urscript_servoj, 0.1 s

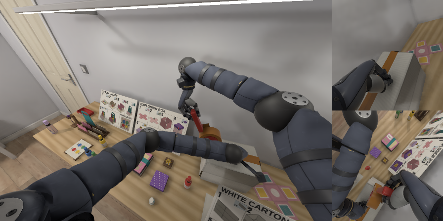R joints 101 -5 -94 49 102 -105 -29, 542 -1 1220, -16 -72 -68, 2 69 -73, 19, tips 13 31 124, 22 63 125, 3 66 126, -12 54 122, -27 57 109. L joints 66 -8 -91 77 32 -58 55, 490 -240 1006, 8 -7 -99, -75 65 -11, 0, tips 14 -49 121, 22 -46 124, 5 -49 124, -13 -51 122, -28 -53 110. Torso joints 844. Base. Camera 130 26 1567, 75 21 -63, 27 -96 0
servoj([1.7595, -0.0843, -1.6392, 0.8610, 1.7727, -1.8273, -0.4996]) # right
rq_move(205) # right
set_thumb([0.013, 0.031, 0.124]) # right
set_index([0.022, 0.063, 0.125]) # right
set_middle([0.003, 0.066, 0.126]) # right
set_ring([-0.012, 0.054, 0.122]) # right
set_little([-0.027, 0.057, 0.109]) # right
servoj([1.1490, -0.1424, -1.5847, 1.3363, 0.5584, -1.0178, 0.9643]) # left
rq_move(255) # left
set_thumb([0.014, -0.049, 0.121]) # left
set_index([0.022, -0.046, 0.124]) # left
set_middle([0.005, -0.049, 0.124]) # left
set_ring([-0.013, -0.051, 0.122]) # left
set_little([-0.028, -0.053, 0.110]) # left
set_torso([0.844])
set_base([0.000, 0.000, 0.0000])

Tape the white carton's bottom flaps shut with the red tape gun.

servoj([1.7610, -0.1085, -1.6621, 0.8261, 1.7589, -1.8601, -0.5160]) # right
rq_move(245) # right
set_thumb([0.017, 0.065, 0.109]) # right
set_index([0.021, 0.042, 0.118]) # right
set_middle([0.004, 0.049, 0.120]) # right
servoj([1.1379, -0.1477, -1.5945, 1.3105, 0.5582, -1.0084, 0.9604]) # left
set_thumb([0.019, -0.076, 0.105]) # left
set_index([0.019, -0.031, 0.116]) # left
set_middle([0.005, -0.041, 0.120]) # left
set_ring([-0.013, -0.051, 0.121]) # left
set_base([0.000, 0.000, -0.0006])
